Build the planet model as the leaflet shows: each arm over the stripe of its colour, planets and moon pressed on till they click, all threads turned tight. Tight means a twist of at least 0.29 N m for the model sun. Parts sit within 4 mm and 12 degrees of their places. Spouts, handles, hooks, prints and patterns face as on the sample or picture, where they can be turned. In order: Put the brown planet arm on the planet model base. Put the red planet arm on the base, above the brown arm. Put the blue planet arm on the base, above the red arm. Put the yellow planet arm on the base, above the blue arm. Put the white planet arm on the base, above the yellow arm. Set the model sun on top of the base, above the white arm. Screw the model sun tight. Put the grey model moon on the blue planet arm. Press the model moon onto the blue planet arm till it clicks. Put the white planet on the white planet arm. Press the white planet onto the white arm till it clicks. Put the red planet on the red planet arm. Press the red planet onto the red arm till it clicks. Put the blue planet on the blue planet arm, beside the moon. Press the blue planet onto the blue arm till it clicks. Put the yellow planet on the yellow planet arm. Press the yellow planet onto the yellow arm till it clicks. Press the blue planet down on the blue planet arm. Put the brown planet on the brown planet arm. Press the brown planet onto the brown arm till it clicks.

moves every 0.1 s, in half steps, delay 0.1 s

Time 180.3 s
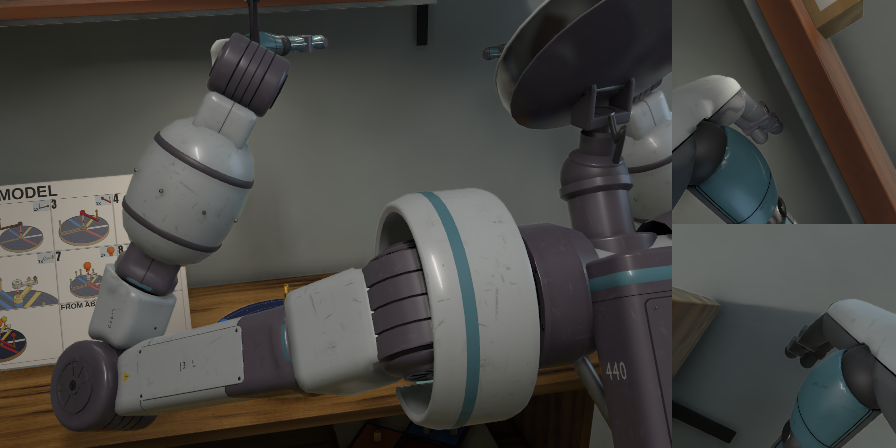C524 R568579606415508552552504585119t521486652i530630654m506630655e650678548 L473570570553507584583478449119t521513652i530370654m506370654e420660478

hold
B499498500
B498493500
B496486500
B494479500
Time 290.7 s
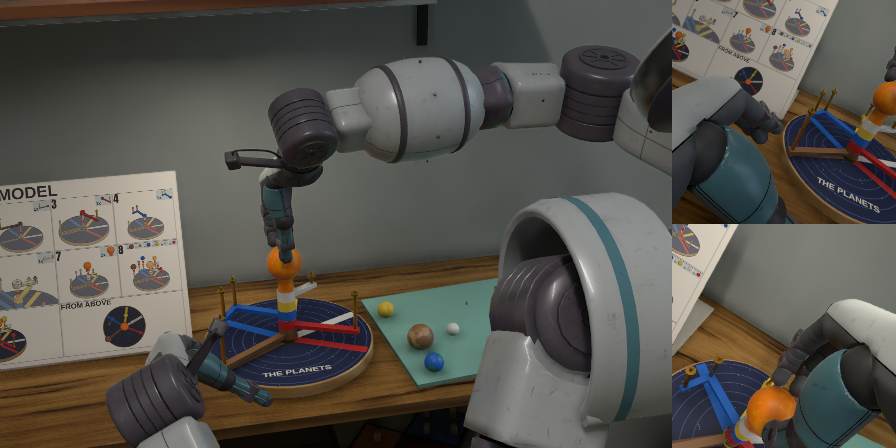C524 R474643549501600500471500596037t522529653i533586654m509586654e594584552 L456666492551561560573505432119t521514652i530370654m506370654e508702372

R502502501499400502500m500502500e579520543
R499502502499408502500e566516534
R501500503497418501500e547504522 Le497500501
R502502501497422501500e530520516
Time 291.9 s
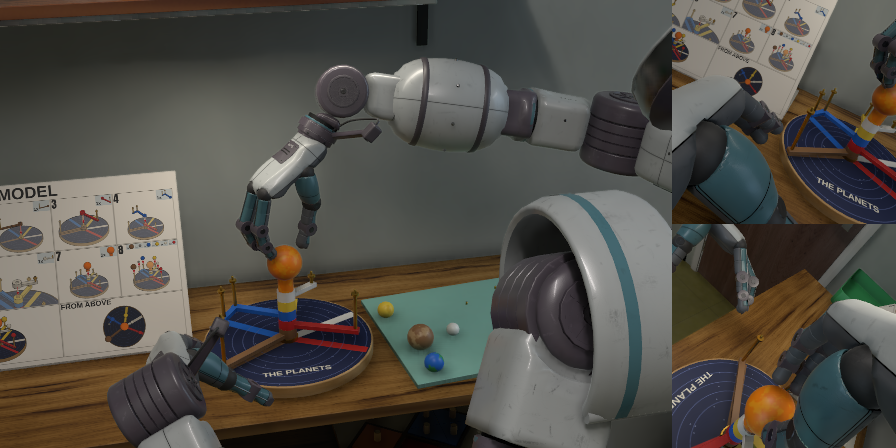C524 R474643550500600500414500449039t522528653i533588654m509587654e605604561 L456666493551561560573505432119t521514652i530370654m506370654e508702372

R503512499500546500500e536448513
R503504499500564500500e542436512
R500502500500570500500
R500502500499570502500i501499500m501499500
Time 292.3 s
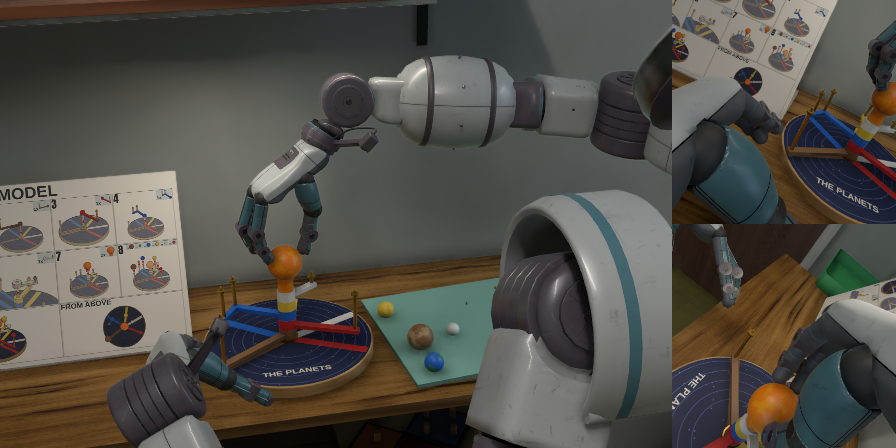C524 R474645550500600500406501466041t521527654i533588654m509589654e610594563 L456666493551561560573505432119t521514652i530370654m506370654e508702372

R501502498499568502500t500502499e510464499
R503502499500568500500e499506502
R500502500500574500500m500498500e485538499
R500502500502582501500i499499500e465538492
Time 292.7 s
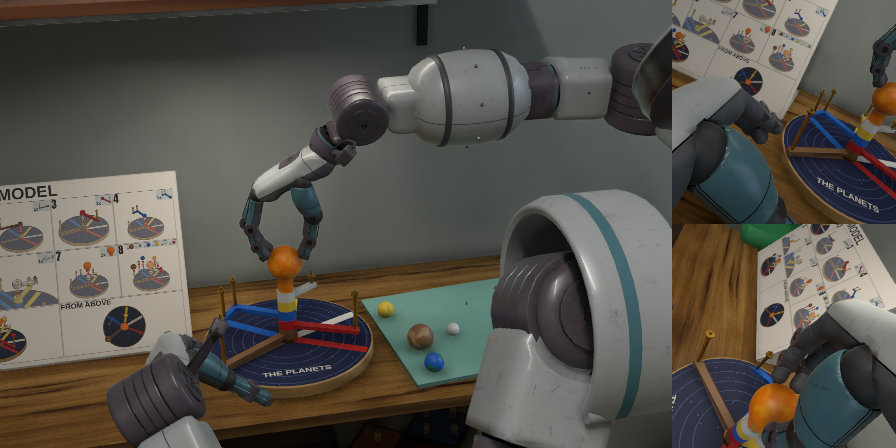C524 R474645550501600500403501523041t521528653i534588655m510590655e613587563 L456666492551561560573505432119t521514652i530370654m506370654e508702372

R500500500503590499500m499497500
R499500497501596498500i499498500m499496499
R497502496501602498500e419472453
R497502496501608498500t500502501 Le498500499
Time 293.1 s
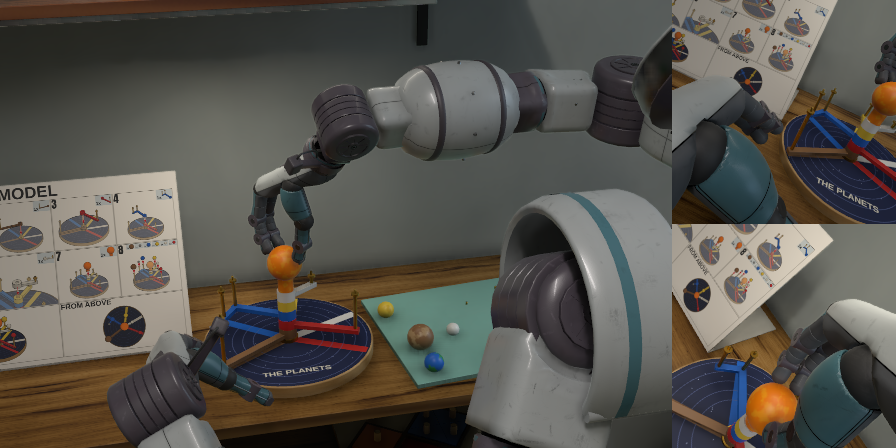C524 R475645550500600499436501577040t521528653i534588655m509589655e604589559 L456666493551561560573505432119t521514652i530370654m506370654e508702372

R497500496502602496500
R499490497504552497500
R501486498504492497500t501501500
R503486499501438498500
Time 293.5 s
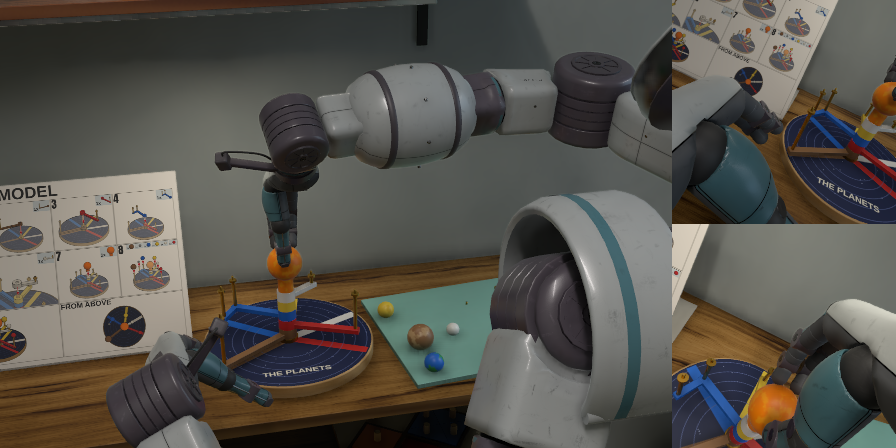C524 R474644550500600499494501600039t521529654i534587655m509588655e589586550 L455666492551561560573505432119t521514652i530370654m506370654e508702372

R504494502501406498500t500499500i500501500m501500500e581512552
R503500504500396500500m500501501e589520554
R501500503497398501500m500502501e581514544
R500500500497406501500m500501500e569506533
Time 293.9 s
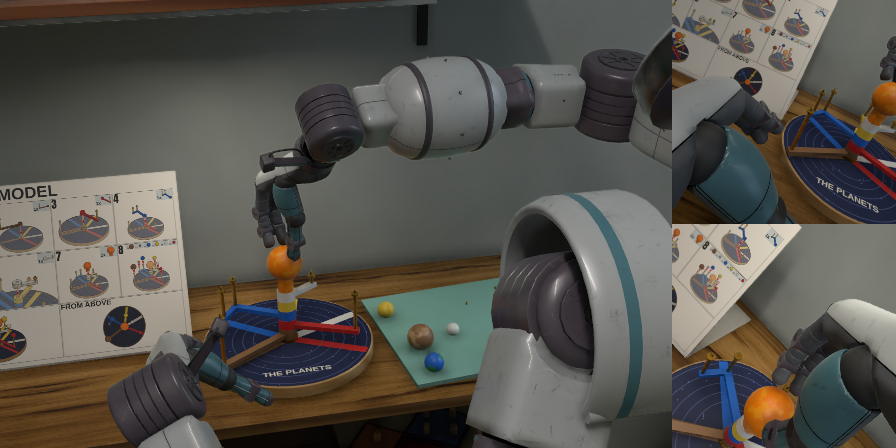C524 R474642550501600501440500580038t521529654i533588655m509587654e602587558 L456666493551561560573506432119t521514652i530370654m506370654e508702372

R502498501499416502500e551502524
R502498501499422502500e536516518
R500500504497424501500e518530512
R498500504497426501500
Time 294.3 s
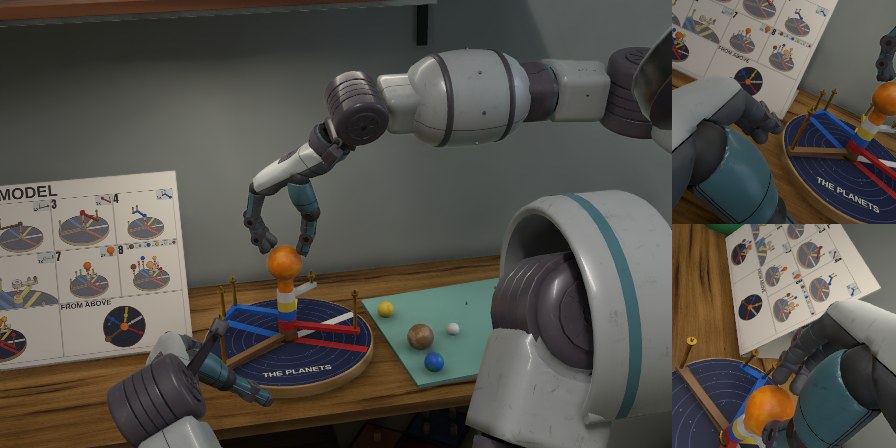C524 R475642550501600502404501528039t521529654i533588655m509587654e612588563 L456666492551561560573505432119t521514652i530370654m506370654e508702372

R498500504497428501500
R499504502497428501500e472566496
R497502501497426501500
R498502499498428499500
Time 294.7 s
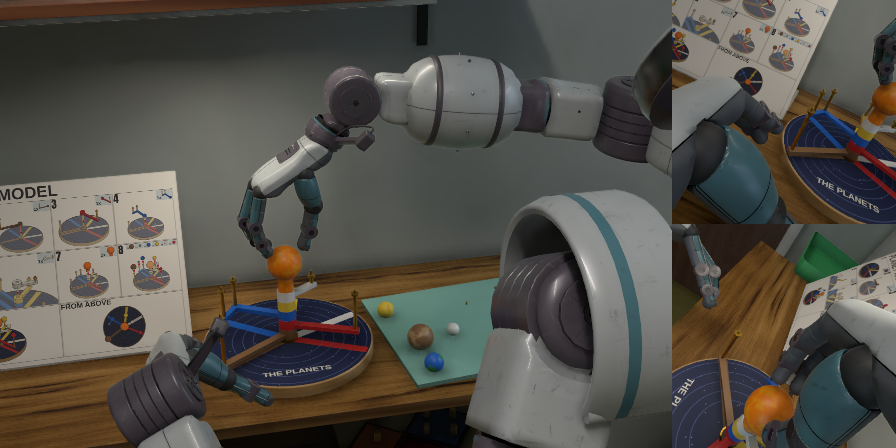C524 R474643550500600501403501474039t521529654i533588655m509587654e611599563 L456666493551561560573505432119t521514652i530370654m506370654e508702372

R498512499498464499500e475514488
R498518499498510499500e507482504
R503510499500544500500e535464515
R503504499500562500500e544452515
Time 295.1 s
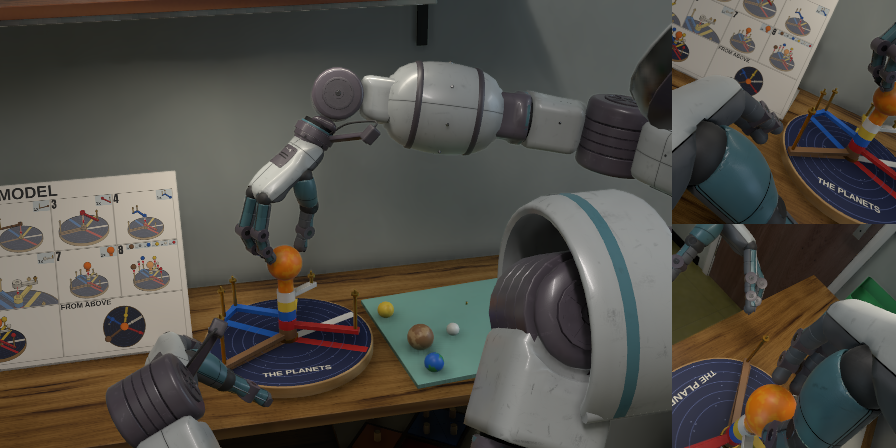C524 R474645550500600500413500451040t521528654i533588655m509587654e606603562 L456666493551561560573505432119t521514652i530370654m506370654e508702372

R503502499500570500500t501501499
R500502500500572500500t501502499i500499500
R501502498499570502500e513452498 Le502500501
R501500498499570502500i500498500e501494498
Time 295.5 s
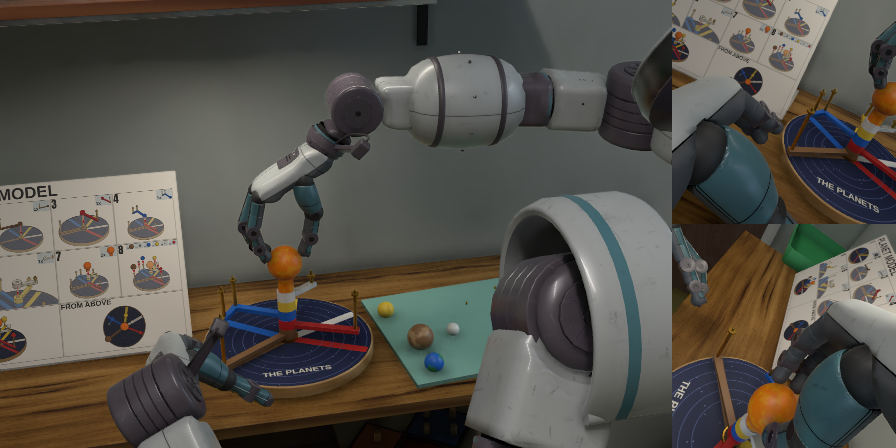C524 R474645550501600500400501497041t521527653i534589655m509589655e613591563 L456666493551561560573505432119t521514652i530370654m506370654e508702372

R500500500500574500500m500498500e486520497
R499500502502582501500
R498500499502586501500i500498499m500497499
R499500497501594498500
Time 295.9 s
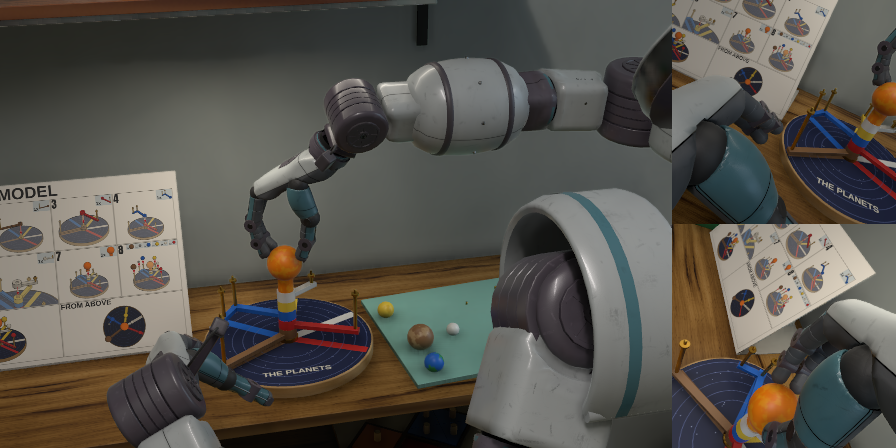C524 R474645550500600499410501543040t521528653i534588655m509589655e610590562 L456666493551561560573505432119t521514652i530370654m506370654e508702372

R497502496501602498500e419470453
R497502496501608498500
R497500496502604496500e400488436
R499492497
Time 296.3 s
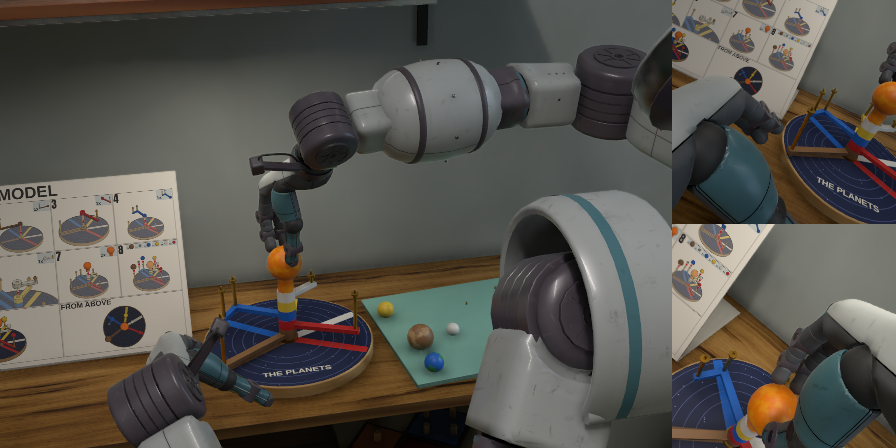C524 R474645550499600499469501595040t521528653i534587654m509588654e595585554 L456666493551561560573505432119t521514652i530370654m506370654e508702372

R500484496504498497500i499500500
R503486499503444499500e550512534
R504492502500408500500t500500501m500499500e580520553
R504498505500396500500m500501501e592528557
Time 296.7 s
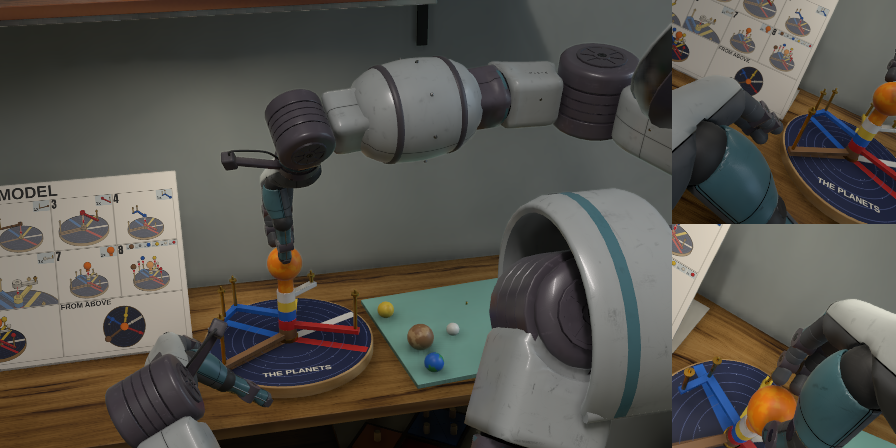C524 R474642549501600500476500597038t521529653i533587654m509587654e592584552 L456666492551561560573505432119t521514652i530370654m506370654e508702372

R503498504499398502500
R499500502499404502500m500501500e568514535
R499502502499412502500i501501501e552490522
R500498500497420501500e535478510 Le500498500
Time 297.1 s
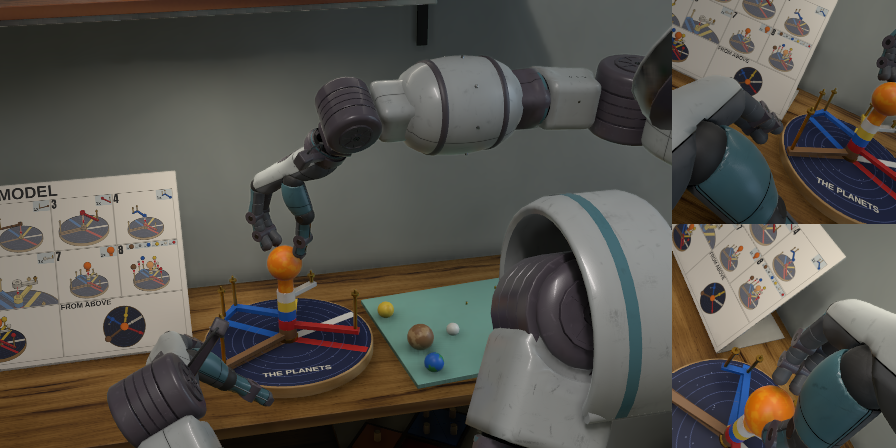C524 R474643550501600501421501562038t521529654i533587654m509588655e609589561 L456666493551561560573505432119t521514652i530370654m506370654e508702372

R501498503497424501500e522506510
R500500504497426501500
R498502504497428501500
R498504504497428501500
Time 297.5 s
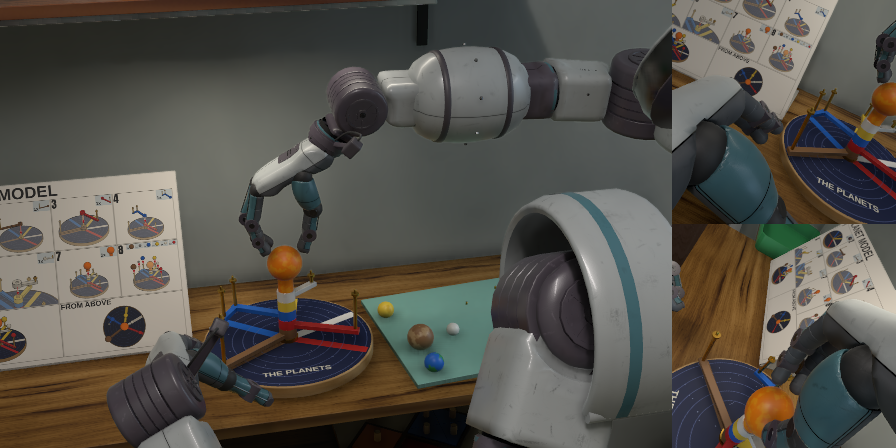C524 R474642550501600502400501500039t521529654i534588655m509588654e613590563 L456666492551561560573506432119t521514652i530370654m506370654e508702372

R499502502497426501500e460562489
R498502499498428499500
R498500499498452499500
R498500499498480499500
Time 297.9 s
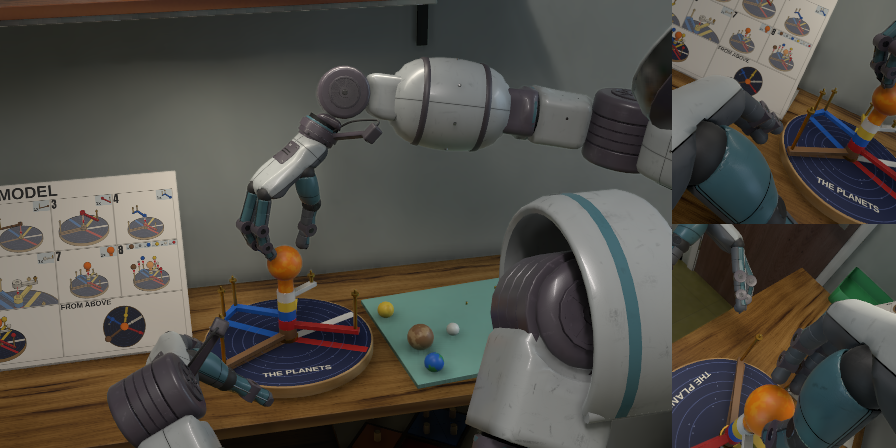C524 R474643550500600501414500449039t521529654i534588655m509588654e606603562 L456666493551561560573505432119t521514652i530370654m506370654e508702372

hold
hold
R501510498501516498500e517480507
R500518500500532500500e529472514
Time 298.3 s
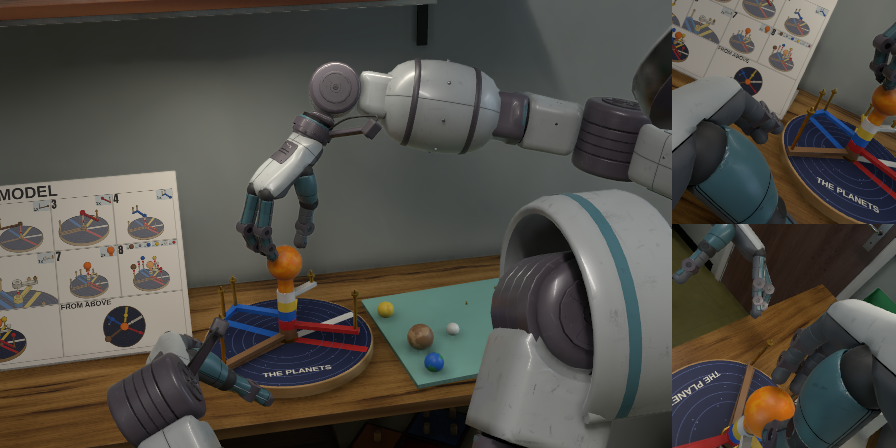C524 R474643550500600500419500442039t521529654i534588655m509588654e603605560 L456666493551561560573505432119t521514652i530370654m506370654e508702372

R502512501500550500500e541462516
R503504499500564500500t500500499e541446513
R501502498499570502500i499499499m500499500
R501502498499570502500m500498500
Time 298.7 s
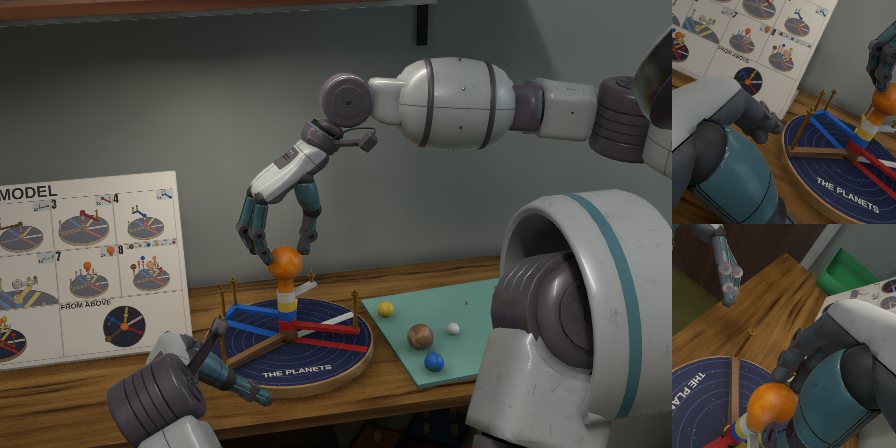C524 R474645550501600500404501473041t521527654i534589655m509589655e610596563 L456666493551561560573505432119t521514652i530370654m506370654e508702372

R501502498500570500500t500501500e509448496 Le500502500
R500502500502570501500i500499500e496488498
R500502500502576501500m500497499e483532498
R502502501500584500500i500498500e464554494
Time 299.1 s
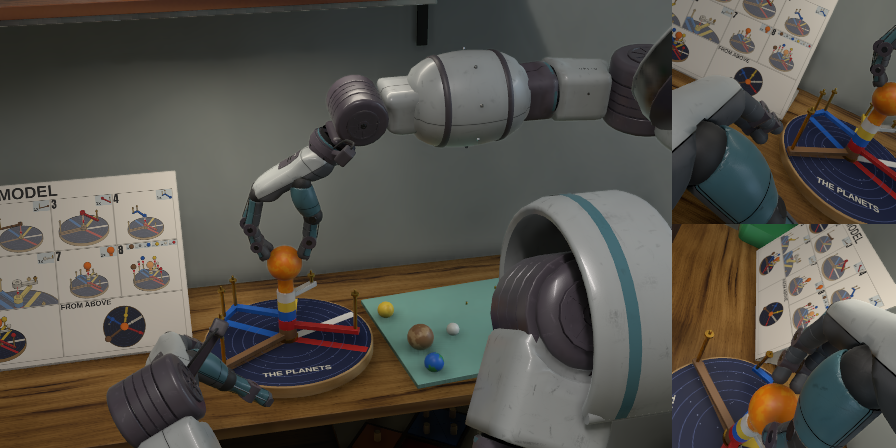C524 R474645550501600500402501518041t521527653i533588654m509589655e613587563 L456666492551561560573505432119t521514652i530370654m506370654e508702372

R500502500500590500500t501501500
R499500497503598499500m499496499
R498500495504604497500
R497502496501608498500t500502500e404480442
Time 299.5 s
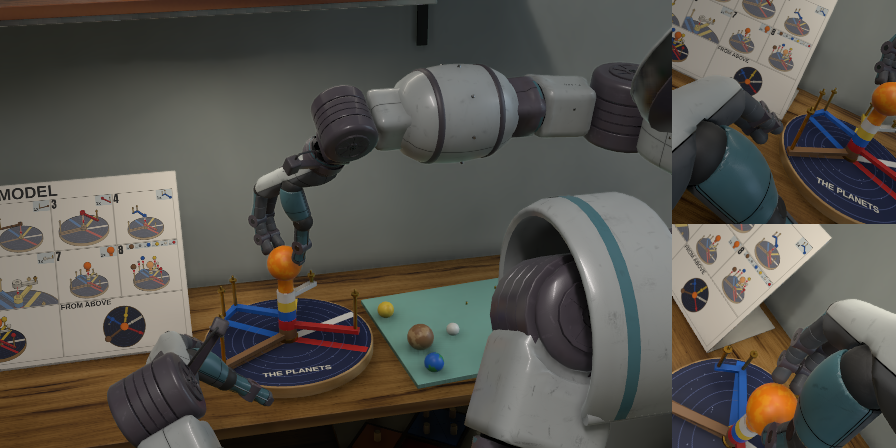C524 R474645550500600499431501572041t521527653i534588655m509588654e604592559 L456666493551561560573505432119t521514652i530370654m506370654e508703372

R499500497501596498500
R499490497502546496500t500502500
R501484498502486496500
R503486499501434498500m501498500e554492534
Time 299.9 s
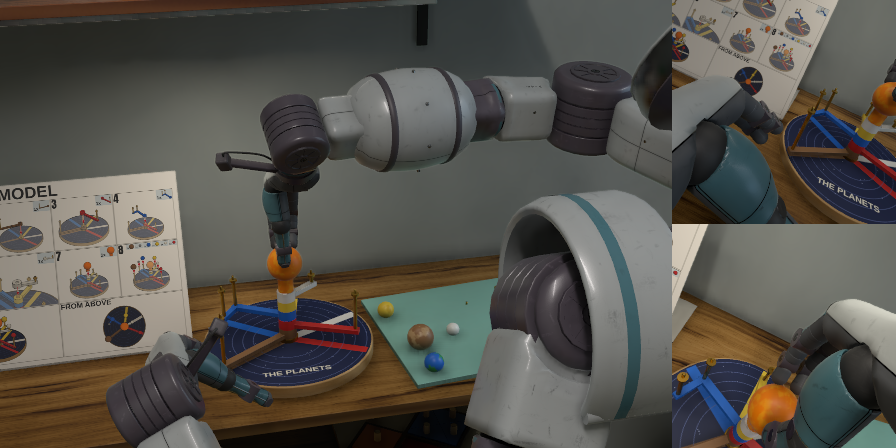C524 R474644550500600499494501600039t521528653i534587654m508588654e588589550 L456666492551561560573505432119t521514652i530370654m506370654e508702372

R504496502500404500500t500499500i500501500m501501500e584504551
R504500502500390500500
R504502502500392500500m500502500e586496543
R501500503499404502500e568474526 Le498498499
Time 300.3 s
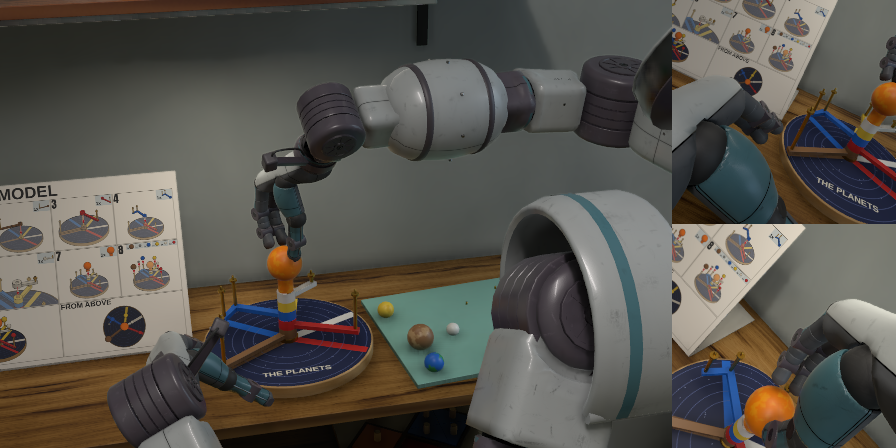C524 R474643550502600500437501578038t521528653i534587654m509587654e602590559 L456666492551561560573506432119t521514652i530370654m506370654e508702372

R500496500498418504500e549468515 Le497498501
R500500500496424503500e530496512 Le500502500
R500498504497428501500
R500502504497428501500
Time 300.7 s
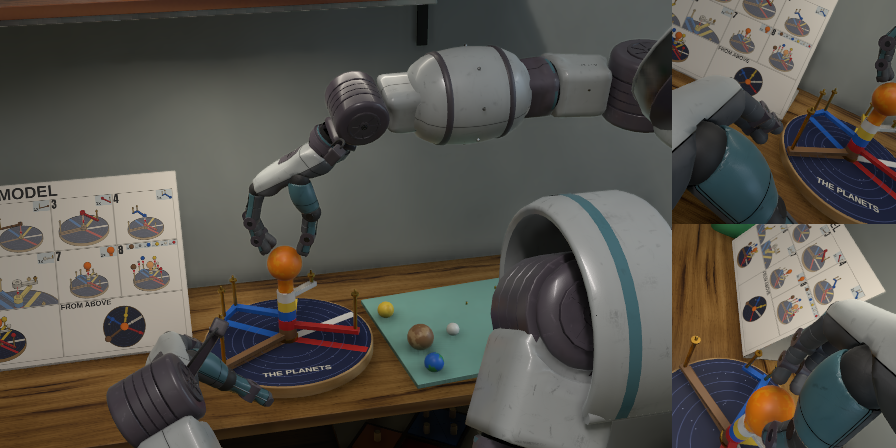C524 R475643549501600501403501524039t521528653i534588654m509588654e613585562 L456666492551561560573505432119t521514652i530370654m506370654e508702372

R498502504497428501500
R499502502497426501500e472568496
R500502500498424499500
R498504499498434499500e452542480
